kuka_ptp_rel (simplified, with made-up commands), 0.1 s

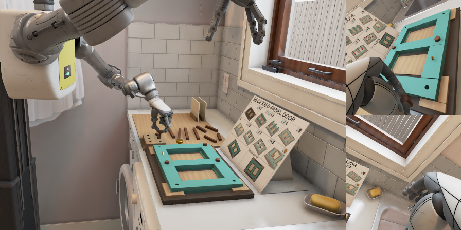R joints 79 74 -38 93 -104 95 -141, 626 -316 528, 0 0 -100, 99 -11 0, 104, tips 9 -10 133, 25 112 135, 7 113 135, -11 113 131. L joints 18 55 -52 137 25 -64 38, 464 172 94, 0 0 -100, -80 60 0, 4, tips 17 -37 122, 19 -66 124, 7 -48 69, -11 -45 61. Torso joints 915. Base. Camera 423 -1147 560, 7 96 -28, 100 -6 5

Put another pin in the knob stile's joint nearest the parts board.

R: PTP_REL {A1 0.03, A2 0.01, A3 0.01, A4 0.07, A5 0.01, A6 0.05, A7 0.06}
L: PTP_REL {A1 0.51, A2 -2.30, A3 -1.16, A4 -0.60, A5 -1.53, A6 -1.43, A7 0.50}
L: GRIP(0.0)
